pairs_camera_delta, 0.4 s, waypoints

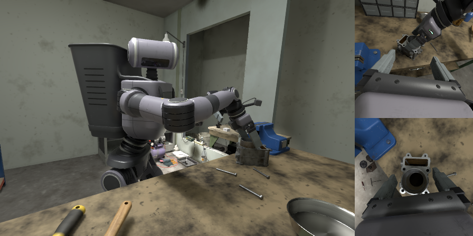R 303 91 724, 50 84 21, 12 18 -98, 94. L 255 3 844, 25 62 -75, -95 2 -30, 94. Camera 297, 3 -99 -17

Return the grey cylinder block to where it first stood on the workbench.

R: position x=+0 y=-4 z=-1 rotation rx=+0.0 ry=-0.1 rz=+0.2 grip=-40 | L: position x=+0 y=+0 z=+1 rotation rx=-0.4 ry=+0.1 rz=-0.2
